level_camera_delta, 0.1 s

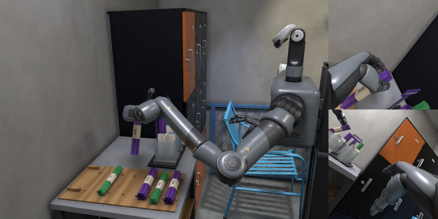R 397 601 1483, -74 62 27, -58 -78 22, 96, tips 17 -13 122, 29 106 123, 6 107 125, -18 107 121. L -131 386 1182, 22 44 87, 97 1 -24, 32, tips 16 -23 124, 26 -71 125, 6 -71 124, -14 -42 56. Base. Camera 663, -1 30 95, 100 4 0

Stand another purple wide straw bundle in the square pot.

R500500500t500500500 L528473508518502495485t501488497i500506499m500506498r500500501 B500500500
